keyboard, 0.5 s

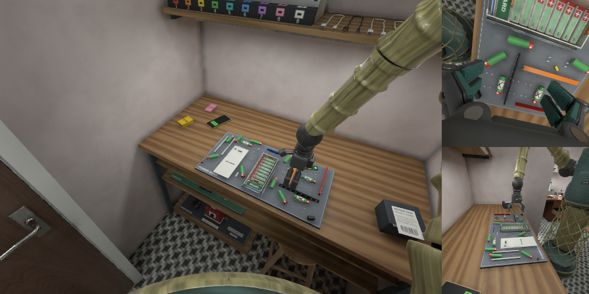R 307 688 544, 1 100 0, 51 -1 86, 112. Base. Camera 797, 0 69 72, 100 0 0

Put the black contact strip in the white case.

> f40 x39
